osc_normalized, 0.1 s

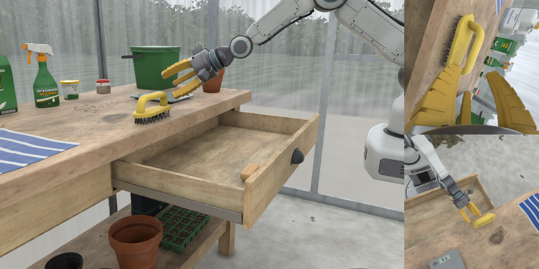R 734 214 265, 84 26 -48, 25 59 76, 57. Camera 144 1074 411, 47 -84 -28, -87 -49 1

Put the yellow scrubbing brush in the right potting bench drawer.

[0.004, -0.007, 0.006, 0.048, 0.088, -0.050, 0.09]
